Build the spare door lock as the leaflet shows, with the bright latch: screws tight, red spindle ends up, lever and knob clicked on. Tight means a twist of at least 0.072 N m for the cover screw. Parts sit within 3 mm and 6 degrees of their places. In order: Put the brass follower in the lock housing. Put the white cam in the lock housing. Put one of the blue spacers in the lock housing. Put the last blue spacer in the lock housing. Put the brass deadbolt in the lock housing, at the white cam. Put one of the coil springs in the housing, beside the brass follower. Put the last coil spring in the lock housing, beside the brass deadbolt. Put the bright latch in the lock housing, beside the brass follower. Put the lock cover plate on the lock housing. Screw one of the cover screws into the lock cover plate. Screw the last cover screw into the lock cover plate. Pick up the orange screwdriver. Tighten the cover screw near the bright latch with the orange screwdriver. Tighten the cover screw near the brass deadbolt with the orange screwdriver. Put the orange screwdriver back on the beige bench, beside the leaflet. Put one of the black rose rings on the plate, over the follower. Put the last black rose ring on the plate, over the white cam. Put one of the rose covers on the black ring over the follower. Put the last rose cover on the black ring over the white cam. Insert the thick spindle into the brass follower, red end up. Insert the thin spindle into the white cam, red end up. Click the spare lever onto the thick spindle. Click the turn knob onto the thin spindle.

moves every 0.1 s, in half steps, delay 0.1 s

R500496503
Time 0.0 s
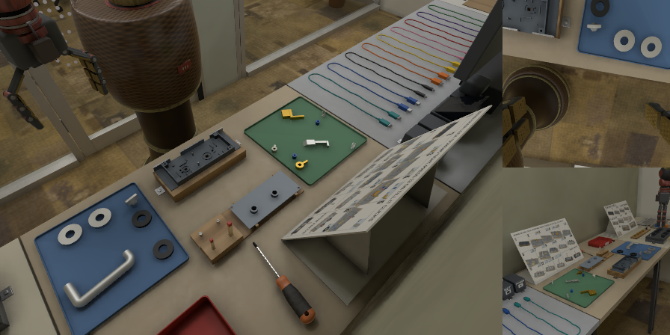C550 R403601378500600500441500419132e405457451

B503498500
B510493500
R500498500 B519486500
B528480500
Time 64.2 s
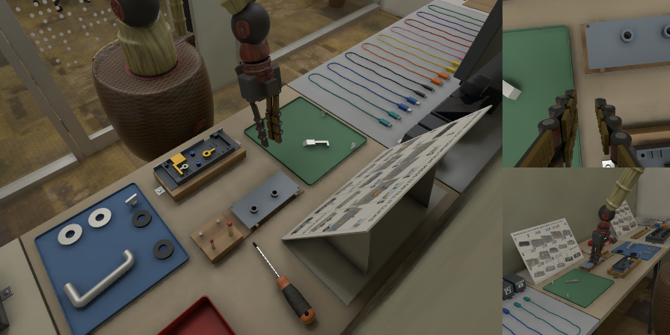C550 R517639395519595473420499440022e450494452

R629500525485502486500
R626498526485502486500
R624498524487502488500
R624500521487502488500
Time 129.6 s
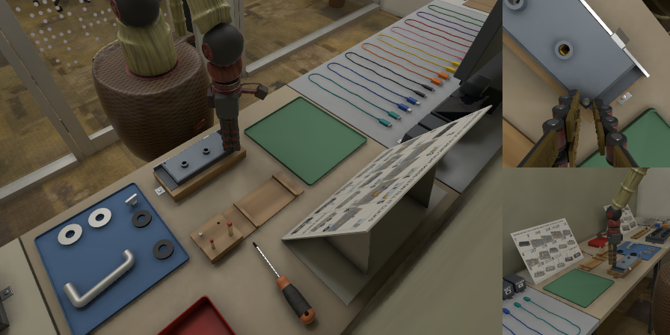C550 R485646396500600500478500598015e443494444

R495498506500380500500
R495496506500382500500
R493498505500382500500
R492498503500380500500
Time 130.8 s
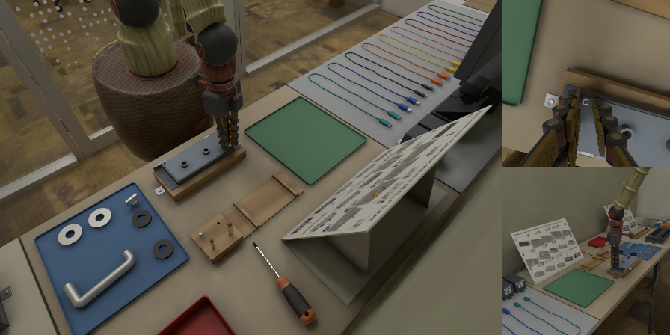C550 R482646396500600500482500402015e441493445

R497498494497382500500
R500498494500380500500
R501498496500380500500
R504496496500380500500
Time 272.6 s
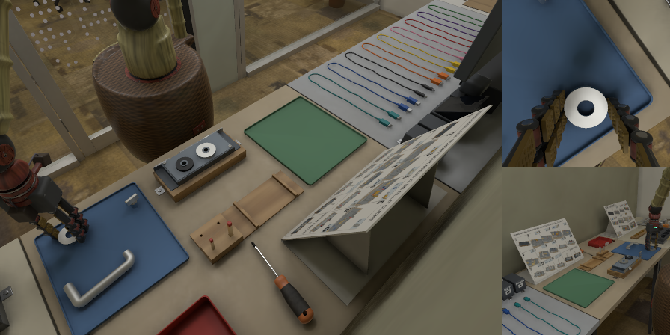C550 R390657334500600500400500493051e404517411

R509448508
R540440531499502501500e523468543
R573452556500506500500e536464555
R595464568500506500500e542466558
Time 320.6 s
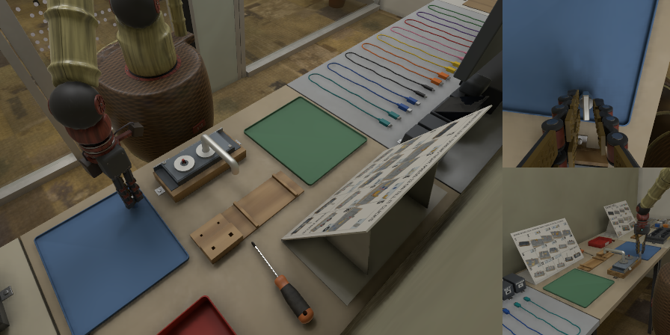C550 R423652355500600499422500563017e418522441

hold
R500496503500500500483
hold
hold
hold
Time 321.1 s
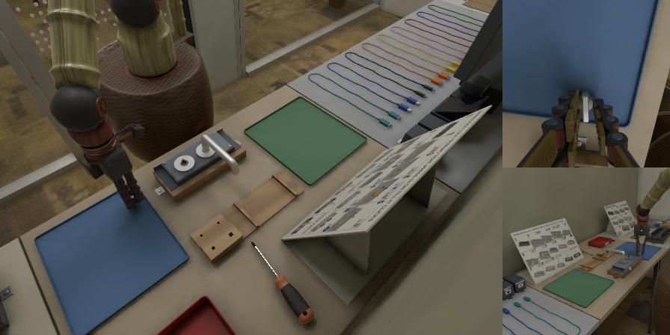C550 R423652356500600499422500563017e418522441

hold
hold
hold
hold
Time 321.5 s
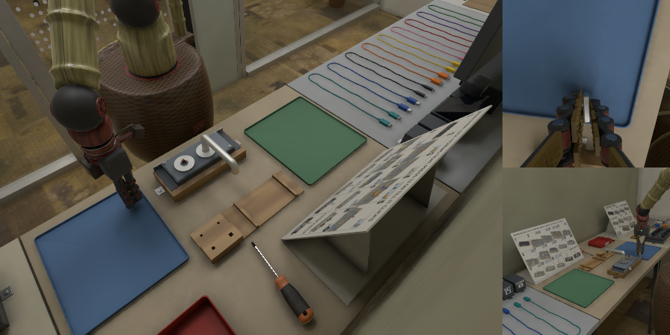C550 R423652356500600499422500563007e418522441

hold
hold
hold
hold
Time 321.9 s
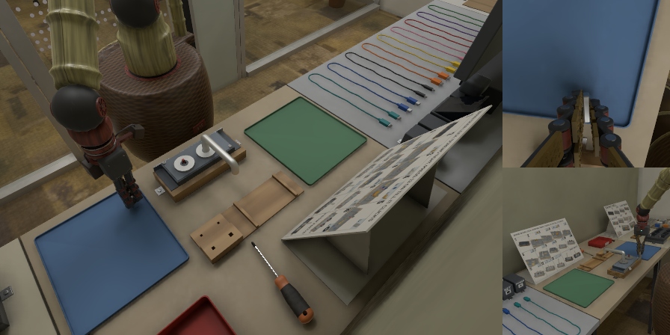C550 R423652356500600499422500563007e418522441

R502470504
R509444508
R538428529500504500500
R567432554501510499500
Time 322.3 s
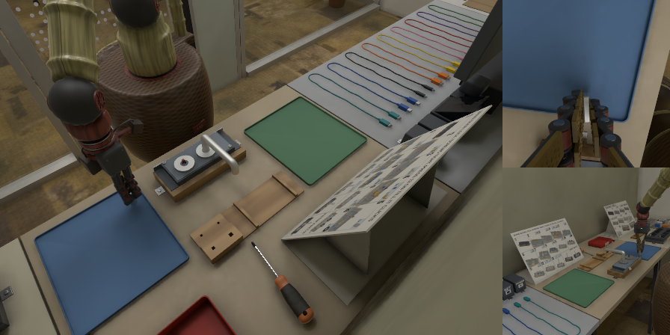C550 R425645357500600499423501563007e419518447

R587438568501514499500
R591446572501514499500
R588456570501514499500
R579470562503512497500
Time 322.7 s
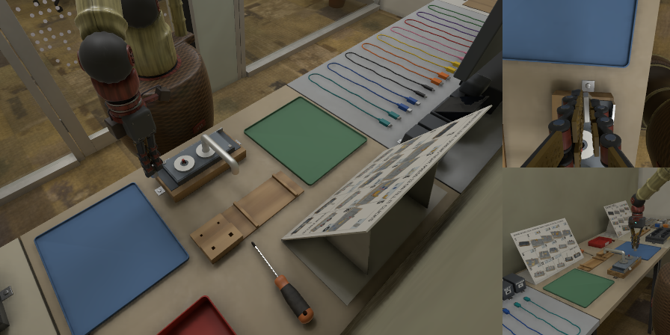C550 R443634371499600498429501570007e420512461

R559488546503510497500
R537506528
R515512514
R504508504501502499500
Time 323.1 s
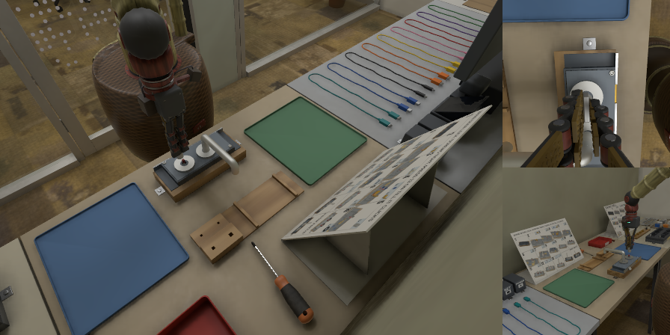C550 R454632379500600499433501574007e421511464

R499502501
hold
hold
hold
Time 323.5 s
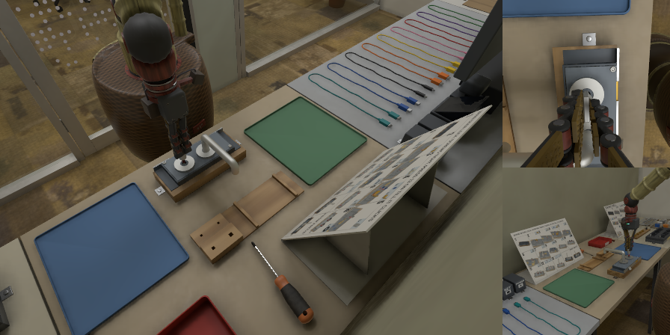C550 R454633379500600499434501575007e421511463

hold
hold
R499498499
hold
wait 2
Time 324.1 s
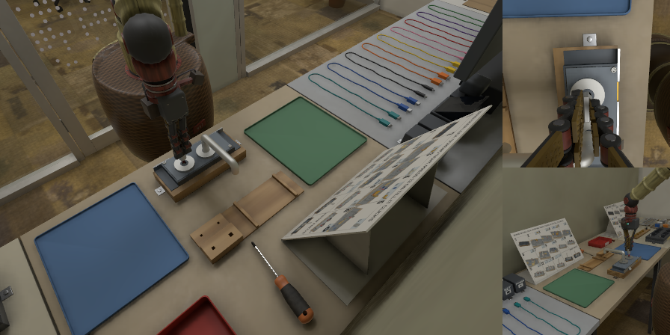C550 R454634379500600499434501575007e421511463

R497502503
R497508503
R499512501
R499508501
R499504501
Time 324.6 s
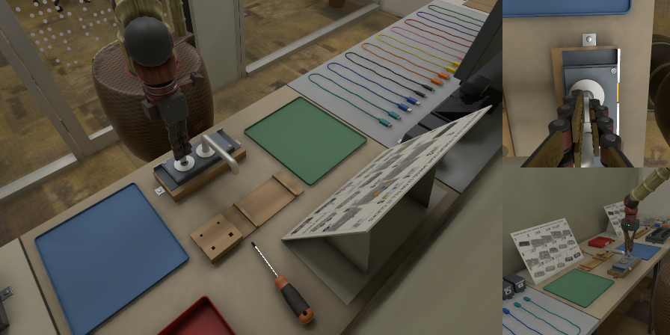C550 R454636379500600499434501575007e421512462

hold
hold
hold
R499506501
R499514501
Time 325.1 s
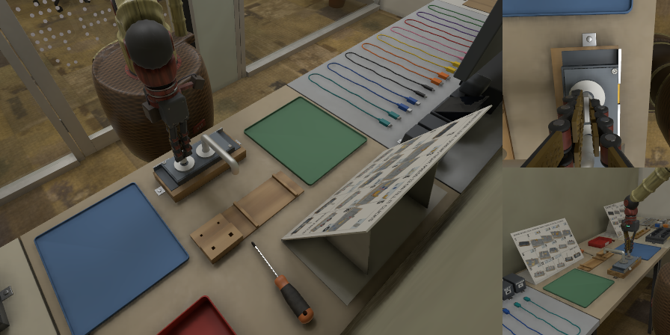C550 R454636379501600499434501575007e421512462

R500512503
hold
hold
R499500501
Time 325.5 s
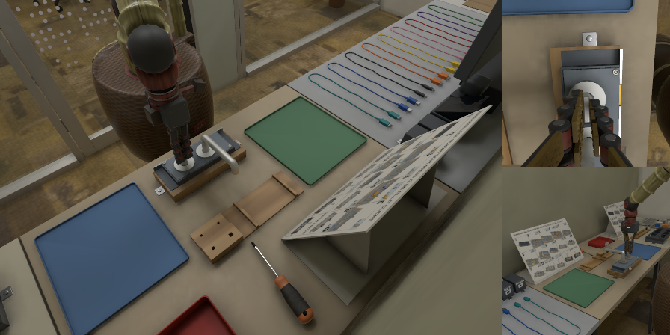C550 R454638379500600499434501575007e422512461

R499502501
R499506501
R499510501
R499516501
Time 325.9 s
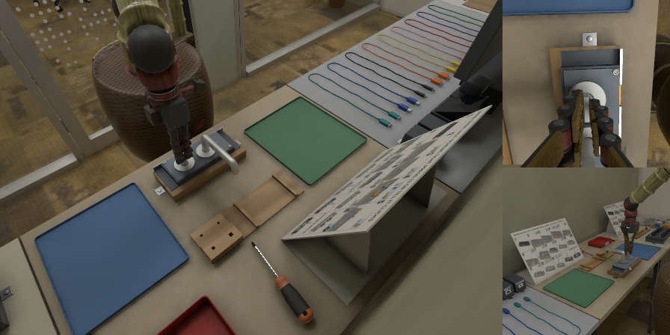C550 R454639379500600499434501575007e422513461

R497520503
hold
hold
R499512504
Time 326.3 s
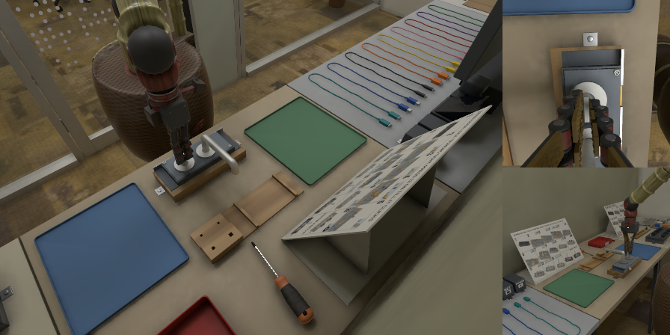C550 R454639379500600499434501575007e422513460

R499506504
R497502503
R497498503
hold
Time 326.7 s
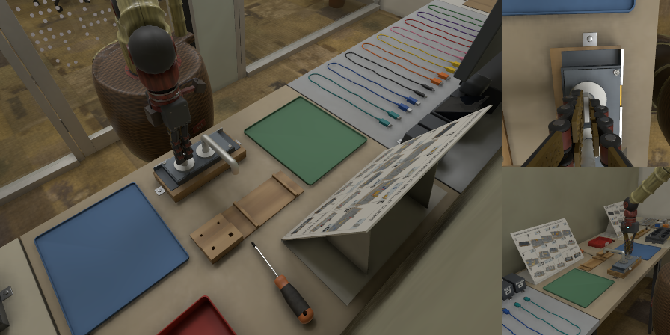C550 R454639379500600500434500575007e422512460

hold
R497498503500500500512
hold
hold
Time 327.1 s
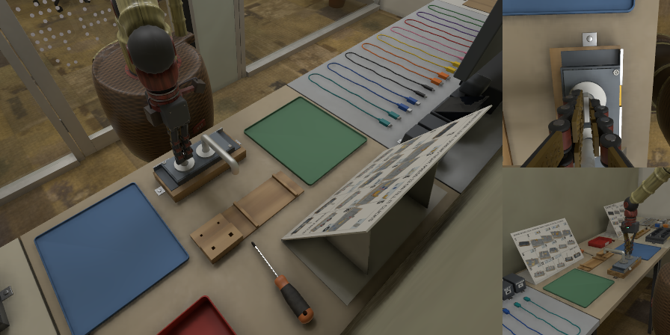C550 R454639379500600499434501575007e422512461

hold
hold
hold
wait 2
R499476501500500500540
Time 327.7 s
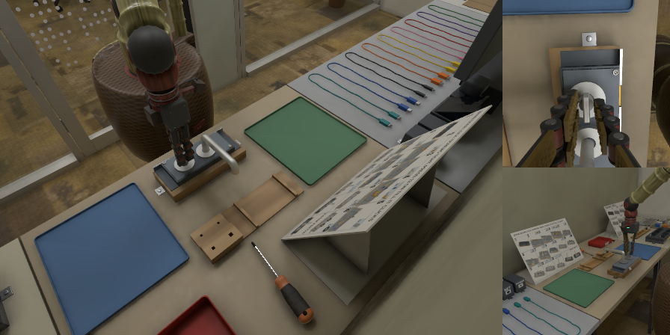C550 R454639379500600499434500575019e422512461

R499454501500500500540
R503434503499500499540
R507426507500500500540
R516416509500500500540
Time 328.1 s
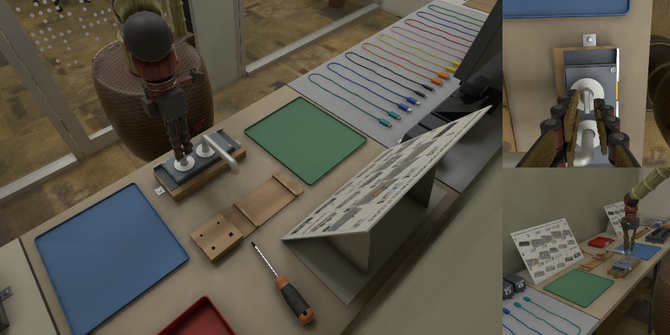C550 R454629379501600499434501575022e420509466

R523410513501500501540
R525412514503498500540
R525418514501500499540
R519434512501500499540
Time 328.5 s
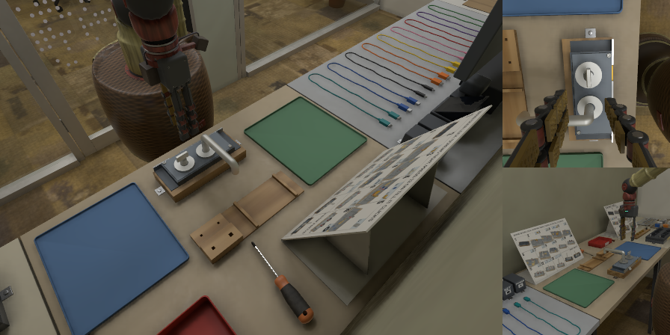C550 R459611382500600499433501574055e418504472

R515450508501500501540
R507474504501500501540
R501490501501500499540
R499498501501500499540
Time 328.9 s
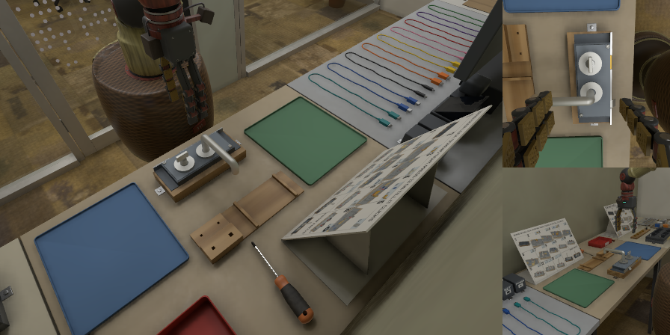C550 R462603383500600499433501575091e417502473

R497498500500500500537
hold
hold
hold
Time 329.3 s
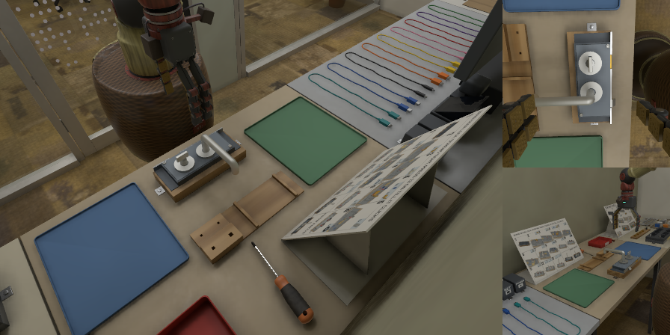C550 R462603383500600499433501575125e417502473

hold
hold
hold
hold
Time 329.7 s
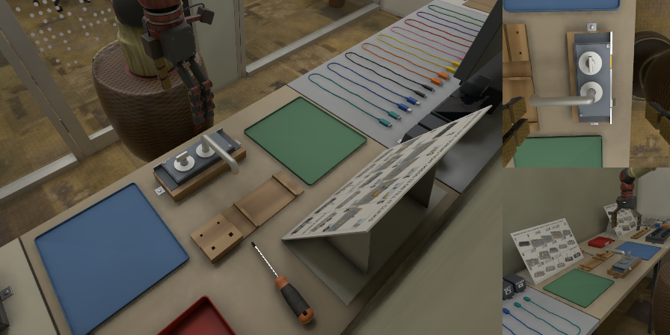C550 R462603383500600499433501575132e417502473

hold
hold
hold
hold
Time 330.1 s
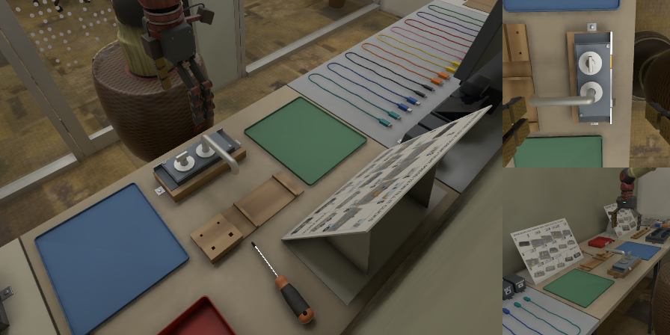C550 R462603383500600499433501575132e417502473

hold
hold
hold
hold
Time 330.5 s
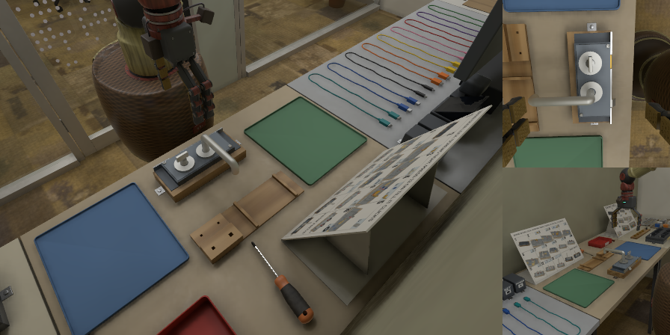C550 R462603383500600499433501575132e417502473

done
